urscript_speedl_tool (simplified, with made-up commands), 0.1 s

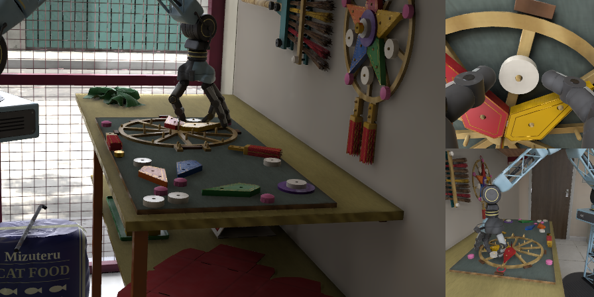R -63 475 2244, -1 100 1, 98 1 -20, 50, tips 0 -39 176, 30 101 173, 0 35 178, -30 102 173. Base. Camera 517, 1 25 97, 100 -5 0

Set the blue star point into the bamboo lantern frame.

speedl(in_tool([-0.017, 0.000, -0.102, 0.00, 0.00, 0.00]), a=5)
rq_move(175)
set_thumb([0.000, 0.000, 0.000])
set_index([0.000, 0.039, -0.028])
set_middle([0.000, 0.000, 0.000])
set_ring([0.000, 0.044, -0.031])
set_base([0.000, 0.000, 0.00])
